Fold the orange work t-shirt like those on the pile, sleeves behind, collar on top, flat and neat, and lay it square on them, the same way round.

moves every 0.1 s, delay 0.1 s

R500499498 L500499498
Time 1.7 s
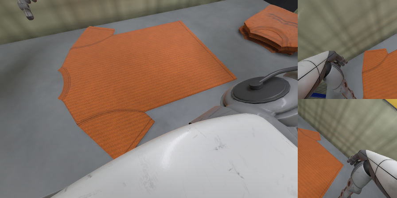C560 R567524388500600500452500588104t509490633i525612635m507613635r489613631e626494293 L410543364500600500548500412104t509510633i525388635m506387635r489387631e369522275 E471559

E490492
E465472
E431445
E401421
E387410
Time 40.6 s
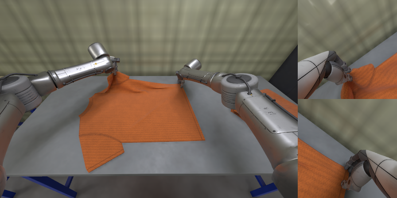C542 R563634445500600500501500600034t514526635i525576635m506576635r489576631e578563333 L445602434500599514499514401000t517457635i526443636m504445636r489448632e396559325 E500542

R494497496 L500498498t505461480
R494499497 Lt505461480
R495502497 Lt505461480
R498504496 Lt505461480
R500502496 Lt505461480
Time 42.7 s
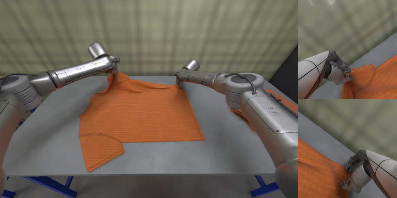C542 R560635443500600501501499600034t514525634i525576635m506575635r489576631e582562332 L445602434500599514499514401000t517457635i526443636m504445636r489448632e396559325 E500542

R500501494 Lt505461480
R501501494 Lt505461480
R501502494 Lt505461480
R501502495 Lt505461480
R501502495 Lt505461480
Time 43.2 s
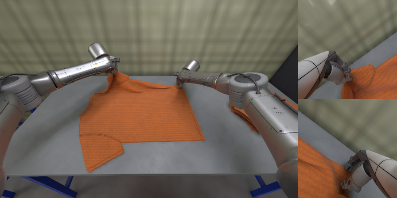C542 R560635441500600501501499600034t514526634i525576635m506576635r489576631e584561332 L445602434500599514499514401000t517457635i526443636m504445636r489448632e396559325 E500542

Lt505461480
Lt505461480
Lt505461480
Lt505461480
Lt505461480
R500501497 Lt505461480
Lt505461480
Rm500499501 Lt505461480
Lt505461480
Lt505461480
Rt500499500 Lt505461480
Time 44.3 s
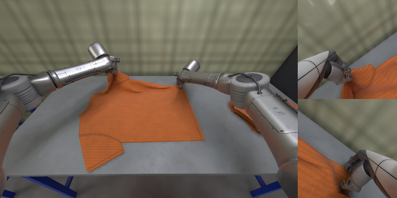C542 R560635441500600501501499600034t514525635i525576635m506575636r489576631e585561332 L445602434500599514499514401000t517457635i526443636m504445636r489448632e396559325 E500542

Lt505461480
Lt505461480
Rm500501500 Lt505461480
Lt505461480
R501500497m500501499 Lt505461480
Lt505461480
Lt505461480
R500500498 Lt505461480
Rt500500499 Lt505461480
Lt505461480
Lt505461480
R500499498 Lt505461480
Rm500500501 Lt505461480
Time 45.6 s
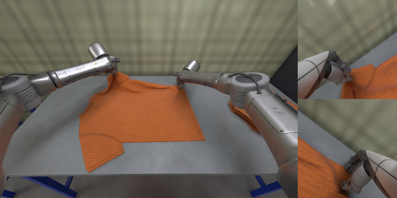C542 R560635441500600500501500600035t514525633i525576635m506576635r489576631e585561332 L445602434500599514499514401000t517457635i526443636m504445636r489448632e396559325 E500542

Rt500501501 Lt505461480
Lt505461480
Lt505461480
Lt505461480
R500500498t499496500i500503500m500505500r500504500 Lt505461480
R500500499t499495500m500506500 Lt505461480
Rt499495500i500503500m500506500 Lt505461480
R500500499t499496500m500504500 Lt505461480
Lt505461480
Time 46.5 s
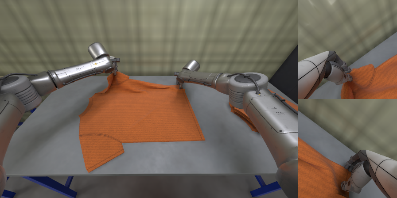C542 R560635441500600500501500600041t514523634i525579635m506581635r489580631e584561332 L445602434500599514499514401000t517457635i526443636m504445636r489448632e396559325 E500542

Lt505461480
Lt505461480
Rt500498500m500500501 Lt505461480
Rm500499500 Lt505461480
Rt501503500i500498500m500497500r500497500 Lt505461480
R501500497t501504500i500496500m500495500r500495500 Lt505461480
Rm500495500 Lt505461480
Rt501504500i500496500m500495500r500495500 Lt505461480
Rt501504500i500496500m500495500r500495500 Lt505461480
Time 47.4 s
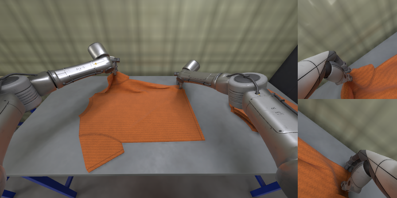C542 R560635441500600500501500600037t514524634i525576635m506577635r489576631e584562332 L445602434500599514499514401000t517457635i526443636m504445636r489448632e396559325 E500542

Ri500496500m500495500r500495500 Lt505461480
Rt501504500i500496500m500495500r500495500 Lt505461480
Rt501504500i500496500m500495500r500495500 Lt505461480
Rt501504500i500496500m500495500r500495500 Lt505461480
Rt501504500i500496500m500495500r500495500 Lt505461480
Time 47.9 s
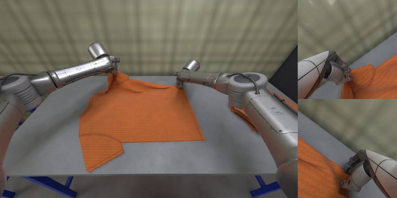C542 R560635441500600500501500600026t515528634i525570635m506570635r489569631e584562332 L445602434500599514499514401000t517457635i526443636m504445636r489448632e396559325 E500542

Rt501504500i500496500m500495500r500495500 Lt505461480
Rt501504500i500496500m500495500r500495500 Lt505461480
Rt501505500i500496500m500495500r500495500 Lt505461480
Rt501505500i500496500m500495500r500495500 Lt505461480
Rt501505500i500496500m500495500r500495500 Lt505461480
